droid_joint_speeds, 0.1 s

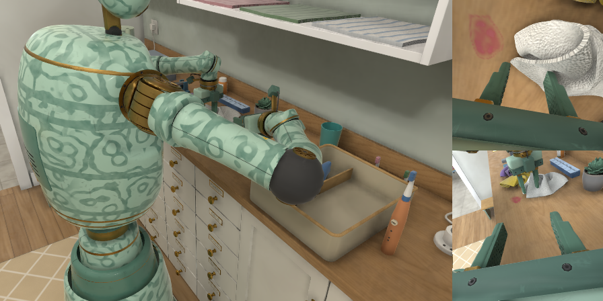R joints 75 75 -80 129 -48 30 -78, 413 -131 173, 19 93 -31, 98 -20 1, 59. L joints 71 39 -65 105 114 -125 21, 484 186 42, -1 -1 -100, 99 14 -1, 46. Torso joints 278. Base. Camera -200 -855 600, 52 70 -49, 81 -58 3

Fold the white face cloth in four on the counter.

[0.00, 0.00, 0.00, 0.00, 0.00, 0.00, 0.00, 0.46, 0.00, 0.00, 0.00, 0.00, 0.00, 0.00, 0.00, 0.60, 0.000, 0.000, 0.000, 0.00]
